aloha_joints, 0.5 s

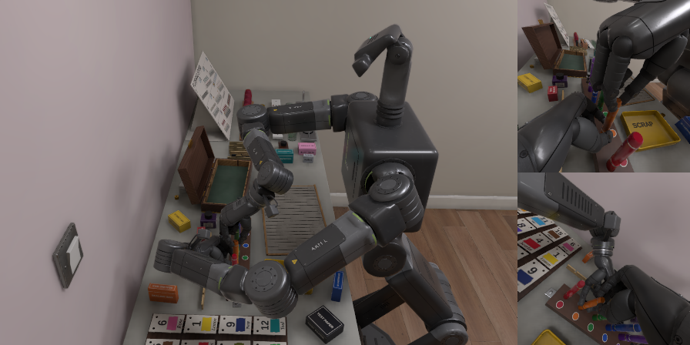R joints 83 4 -92 110 44 -96 98, 380 97 148, 0 0 -100, 99 11 0, 2, tips 12 34 124, 20 57 125, 6 45 76, -10 40 68, -21 40 61. L joints 64 28 -77 64 125 -91 -42, 383 96 71, -75 -1 -67, -1 100 0, 4, tips 15 -32 124, 16 -58 125, 7 -44 66, -10 -41 59, -22 -41 54. Torso joints 313. Base. Camera 310 999 980, 1 -83 -56, -100 -2 2
[1.111, 0.483, -1.347, 1.115, 2.181, -1.586, -0.737, 0.04, 0.015, -0.032, 0.124, 0.016, -0.058, 0.125, 0.007, -0.044, 0.066, -0.010, -0.041, 0.059, -0.022, -0.041, 0.054, 1.444, 0.072, -1.602, 1.923, 0.775, -1.684, 1.704, 0.02, 0.012, 0.034, 0.124, 0.020, 0.057, 0.125, 0.006, 0.045, 0.076, -0.010, 0.040, 0.068, -0.021, 0.040, 0.061, 0.313, 0.000, 0.000, 0.000]

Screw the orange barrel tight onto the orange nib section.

[1.112, 0.483, -1.347, 1.114, 2.181, -1.587, -0.737, 0.00, 0.016, -0.036, 0.123, 0.016, -0.053, 0.123, 0.006, -0.044, 0.067, -0.010, -0.041, 0.059, -0.021, -0.041, 0.054, 1.444, 0.072, -1.602, 1.923, 0.775, -1.684, 1.704, 0.09, 0.017, 0.028, 0.124, 0.015, 0.063, 0.126, 0.006, 0.045, 0.076, -0.010, 0.040, 0.068, -0.021, 0.040, 0.061, 0.313, 0.000, 0.000, 0.000]
